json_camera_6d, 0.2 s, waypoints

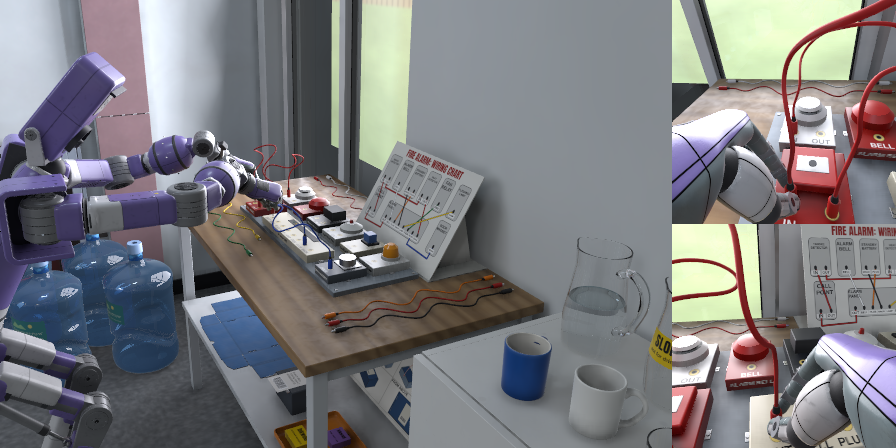R -194 -53 2009, 6 58 81, 100 -8 -1, 0, tips 16 36 124, 16 57 126, 7 45 63, -10 43 55. L -269 -106 2142, 38 93 3, -62 28 -73, 0, tips 15 -36 124, 16 -58 125, 6 -45 63, -10 -43 56. Base. Camera 1552, 1 -93 -36
{"right": {"position": [-0.194, -0.053, 2.009], "rotation": [-0.063, -0.810, 0.584, 0.997, -0.083, -0.008], "gripper": 0.000, "thumb": [0.016, 0.036, 0.124], "index": [0.016, 0.057, 0.126], "middle": [0.007, 0.045, 0.063], "ring": [-0.010, 0.043, 0.055]}, "left": {"position": [-0.269, -0.106, 2.142], "rotation": [0.687, -0.253, -0.681, -0.622, 0.279, -0.731], "gripper": 0.000, "thumb": [0.015, -0.036, 0.124], "index": [0.016, -0.058, 0.125], "middle": [0.006, -0.045, 0.063], "ring": [-0.010, -0.043, 0.056]}, "base": [0.000, 0.000, 0.000]}

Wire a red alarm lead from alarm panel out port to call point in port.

{"right": {"position": [-0.194, -0.048, 2.011], "rotation": [-0.063, -0.809, 0.584, 0.997, -0.083, -0.008], "gripper": 0.000, "thumb": [0.017, 0.044, 0.122], "index": [0.017, 0.049, 0.124], "middle": [0.007, 0.045, 0.063], "ring": [-0.010, 0.042, 0.056]}, "left": {"position": [-0.270, -0.101, 2.144], "rotation": [0.687, -0.252, -0.682, -0.622, 0.280, -0.731], "gripper": 0.000, "thumb": [0.016, -0.043, 0.122], "index": [0.017, -0.051, 0.123], "middle": [0.006, -0.044, 0.063], "ring": [-0.010, -0.043, 0.056]}, "base": [0.000, 0.000, 0.000]}
